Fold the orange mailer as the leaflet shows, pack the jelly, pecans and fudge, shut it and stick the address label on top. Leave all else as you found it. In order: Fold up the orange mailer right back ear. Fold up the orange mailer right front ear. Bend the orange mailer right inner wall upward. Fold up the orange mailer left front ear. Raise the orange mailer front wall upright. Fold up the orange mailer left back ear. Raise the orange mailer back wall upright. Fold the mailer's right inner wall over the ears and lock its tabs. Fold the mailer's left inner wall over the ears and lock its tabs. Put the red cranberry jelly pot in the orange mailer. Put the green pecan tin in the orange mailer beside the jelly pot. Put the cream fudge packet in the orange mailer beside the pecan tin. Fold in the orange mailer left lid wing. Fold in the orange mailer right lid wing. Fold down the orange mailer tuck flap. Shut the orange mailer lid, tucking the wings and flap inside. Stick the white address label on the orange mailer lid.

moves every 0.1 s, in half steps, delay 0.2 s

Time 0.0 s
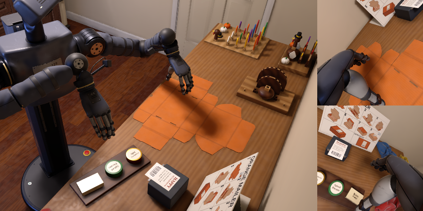C543 R461704443500600500564500423096t515488623i521606624m504606625r487607622l472604602e379674418 L530731533500600500436500577096t515512623i521394624m504394625r487393622l472396602e490734608

hold
B500500498
B500500492
B500500483
B500500474
R497500497 L497500497 B500500467
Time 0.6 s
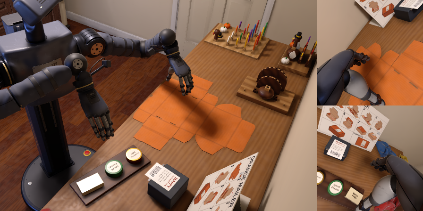C543 R459704442500600500563500422096t515488623i521606624m504606625r487607622l472604602e378674418 L530731531500600500437500578096t515512623i521394624m504394625r487393622l472396602e491734607

B500500460
L499498498 B500500453
R497500500 B500500446
L499500498 B500500440
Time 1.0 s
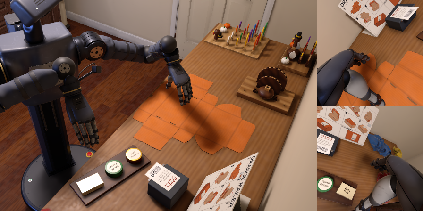C543 R448704433500600500554500416096t515488623i521606624m504606625r487607622l472604602e366674419 L528731514500600500446500584096t515512623i521394624m504394625r487393622l472396602e497734595

B500500435
L499500498 B500500431
B500500427
L499498498 B500500423
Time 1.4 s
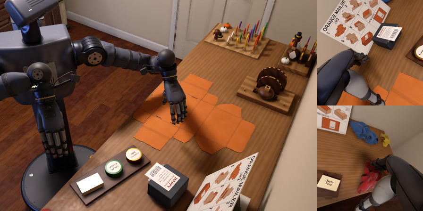C543 R427704421500600500537500407096t515488623i521606624m504606625r487607622l472604602e344674423 L520731486500600500463500593096t515512623i521394624m504394625r487393622l472396602e505733573

R497498500 B500500421
B500500420
B500500419
B500500419
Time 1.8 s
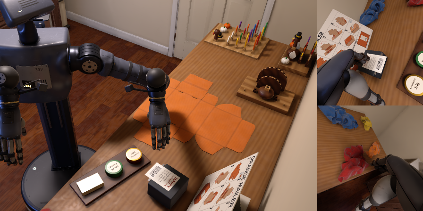C543 R397704413500600500514500401096t515488623i521606624m504606625r487607622l472604602e318674434 L504731453500600500487500599096t515512623i521394624m504394625r487393622l472396602e510733541

B500500420
B500500422
B500500425
B500500429
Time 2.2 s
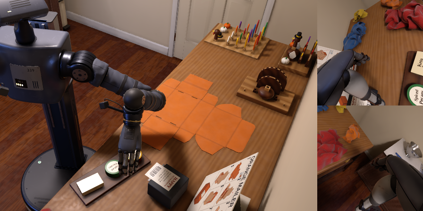C543 R365704412500600500489500401096t515488623i521606624m504606625r487607622l472604602e293674452 L478731424500600500512500599096t515512623i521394624m504394625r487393622l472396602e506733508

L501500502 B500500433
B500500438
L501500502 B500500444
R503500500 B500500451
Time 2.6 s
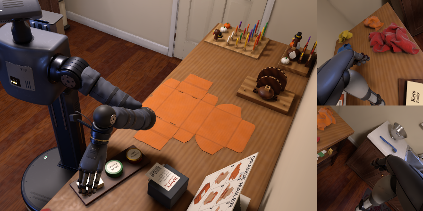C543 R338704417500600500468500405096t515488623i521606624m504606625r487607622l472604602e276674472 L451731405500600500533500594096t515512623i521394624m504394625r487393622l472396602e497733481

B500500457
B500500464
L501500502 B500500472
B500500480
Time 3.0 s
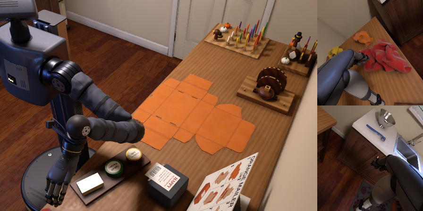C543 R321704424500600500454500411096t515488623i521606624m504606625r487607622l472604602e267674489 L431731396500600500546500589096t515512623i521394624m504394625r487393622l472396602e486733463

R502500499 L503500500 B500500488
L506500500 B499500495
L503500500 B494500500
B484500501
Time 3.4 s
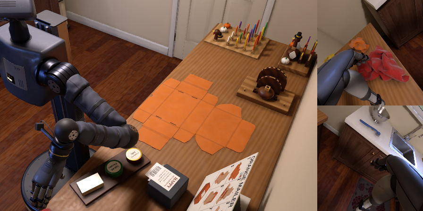C543 R315704428500600500449500414096t515488623i521606624m504606625r487607622l472604602e264674496 L423731393500600500551500586096t515512623i521394624m504394625r487393622l472396602e481733456

B474500501
B464500500
B455500500
B448500500
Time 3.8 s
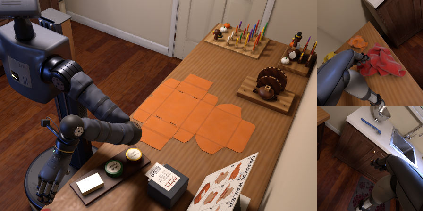C543 R319704434500600500450501414096t515488623i521606624m504606625r487607622l472604602e268674502 L428731400500600500551500586096t515512623i521394624m504394625r487393622l472396602e484734461

R503498503 B442500500
B438500500
B435500501
B435500501
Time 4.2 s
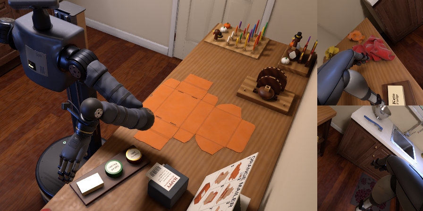C543 R332704455500600500449500414096t515488623i521606624m504606625r487607622l472604602e279674521 L440731421500600500551500586096t515512623i521394624m504394625r487393622l472396602e495734481

B435500500
B438500500
B442500500
B448500500
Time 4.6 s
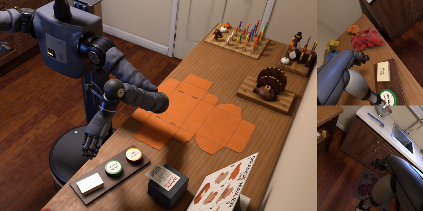C543 R347704481500600500450500414096t515488623i521606624m504606625r487607622l472604602e294674546 L455731446500600500551500586096t515512623i521394624m504394625r487393622l472396602e510734506

B455500500
B464500500
B473500500
B484500500
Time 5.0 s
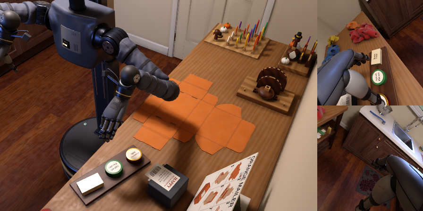C543 R358703500500600500450500414096t515488623i521606624m504606625r487607622l472604602e306674566 L466730466500600500551500586096t515512623i521394624m504394625r487393622l472396602e522734526

B494500501
B499500504
B500500509
B500500516
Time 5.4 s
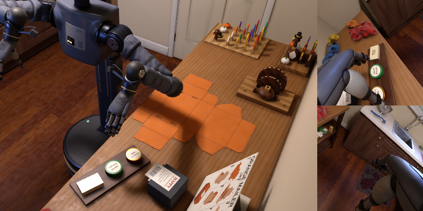C543 R361703505500600500450500414096t515488623i521606624m504606625r487607622l472604602e310674573 L469731471500600500551500586096t515512623i521394624m504394625r487393622l472396602e526734533

B500500523
R504498502 L504498502 B500500530
L503500500 B500500536
B500500542
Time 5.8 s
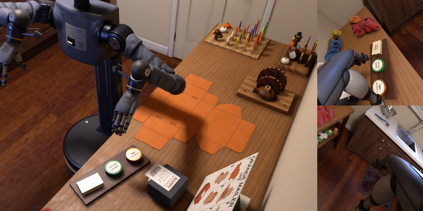C543 R367704501500600500455500411096t515488623i521606624m504606625r487607622l472604602e312674568 L477731474500600500546500589096t515512623i521394624m504394625r487393622l472396602e530734538

B500500547
B500500553
L503500503 B500500558
R503500500 B500500562
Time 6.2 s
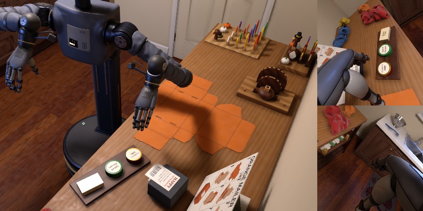C543 R383704495500600500467500406096t515488623i521606624m504606625r487607622l472604602e319674554 L496731482500600500533500594096t515512623i521394624m504394625r487393622l472396602e539734552

B500500566
B500500570
B500500573
B500500576
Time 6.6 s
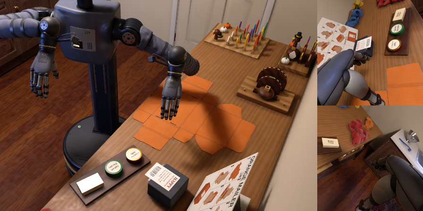C543 R408704489500600500486500401096t515488623i521606624m504606625r487607622l472604602e333674536 L521731500500600500514500599096t515512623i521394624m504394625r487393622l472396602e548734576

B500500579
B500500581
B500500582
B500500583
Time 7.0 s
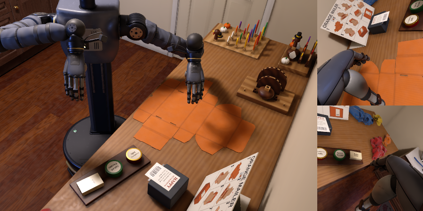C543 R439704490500600500510500401096t515488623i521606624m504606625r487607622l472604602e354674517 L546731526500600500490500600096t515512623i521394624m504394625r487393622l472396602e554734606

B500500583
B500500582
B500500581
B500500580
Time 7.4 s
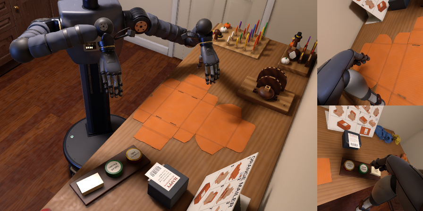C543 R470704498500600500535500406096t515488623i521606624m504606625r487607622l472604602e381674503 L565731561500600500465500594096t515512623i521394624m504394625r487393622l472396602e553734640

B500500578
B500500576
B500500573
B500500569
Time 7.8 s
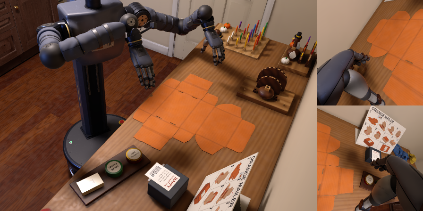C543 R498704513500600500557500418096t515488623i521606624m504606625r487607622l472604602e410674496 L574731597500600500443500582096t515512623i521394624m504394625r487393622l472396602e543734671

B500500565
B500500560
B500500555
B500500550
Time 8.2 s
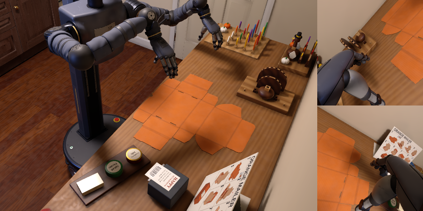C543 R517704531500600500573500432096t515488623i521606624m504606625r487607622l472604602e436673496 L575731630500600500427500569096t515512623i521394624m504394625r487393622l472396602e528734696

L499498498 B500500545
R499500498 B500500540
B500500533
L500500497 B500500527
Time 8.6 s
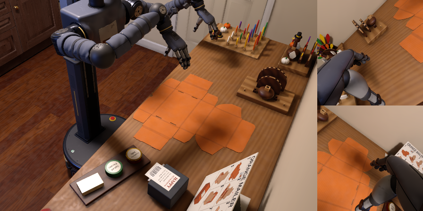C543 R529704547500600500582500443096t515488623i521606624m504606625r487607622l472604602e455673500 L571731652500600500418500557096t515512623i521394624m504394625r487393622l472396602e514734712

B500500520
R497500497 B500500514
B500500507
hold
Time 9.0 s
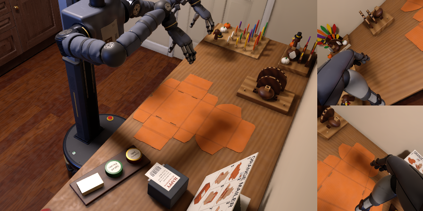C543 R534704555500600500587500450096t515488623i521606624m504606625r487607622l472604602e465674503 L568731663500600500414500551096t515512623i521394624m504394625r487393622l472396602e505734719

hold
L500500497
hold
hold
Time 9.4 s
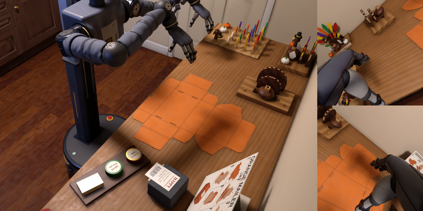C543 R534704556500600500587500451096t515488623i521606624m504606625r487607622l472604602e466674504 L567731664500600500413500550096t515512623i521394624m504394625r487393622l472396602e504734720

hold
L499500498
L500502494500502500500
L501506486498506501500e506502495
L502508477497510503500e511510488
L503512466494512502500e514514483
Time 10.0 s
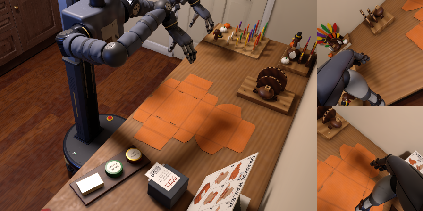C543 R534704556500600500587500451096t515488623i521606624m504606625r487607622l472604602e466674504 L567731664500600500414500550096t515512623i521394624m504394625r487393622l472396602e504734720

L502514456493516504500e519514479
L501514445493520504500e523514475
L500514435493524504500e528514468
L499514425491528505500e533514465
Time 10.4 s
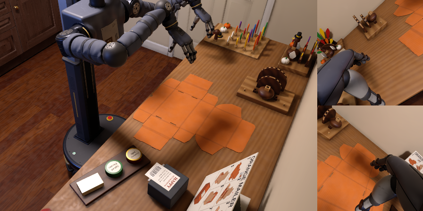C543 R534704556500600500587500451096t515488623i521606624m504606625r487607622l472604602e466674504 L568734656497600496419500559096t515512623i521394624m504394625r487393622l472396602e508736717

L497510416490530503500e536512459
L494508409491532502500
L488504405493534501500
L485500401493536498500e543500451
